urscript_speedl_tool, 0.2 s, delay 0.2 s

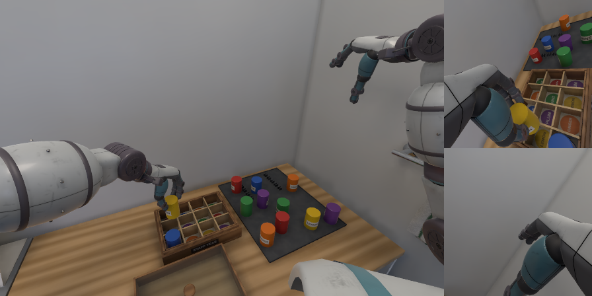R 370 123 644, -7 82 57, -11 -57 81, 119, tips 21 -14 152, 30 130 154, 6 130 155. L -192 486 536, 0 100 1, -39 1 -92, 41, tips 21 -26 153, 34 -87 155, 9 -88 154. Base. Camera 663, -1 48 88, 100 3 0

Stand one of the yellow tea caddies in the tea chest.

speedl(in_tool([0.000, 0.000, 0.000, 0.00, 0.00, 0.00]), a=5) # right
rq_move(0) # right
set_thumb([0.000, 0.000, 0.000]) # right
set_index([0.000, 0.000, 0.000]) # right
set_middle([0.000, 0.000, 0.000]) # right
speedl(in_tool([-0.005, 0.007, 0.007, 0.00, 0.01, -0.02]), a=5) # left
rq_move(198) # left
set_thumb([0.000, 0.000, 0.000]) # left
set_index([0.000, 0.000, 0.000]) # left
set_middle([0.000, 0.000, 0.000]) # left
set_base([0.000, 0.000, 0.00])
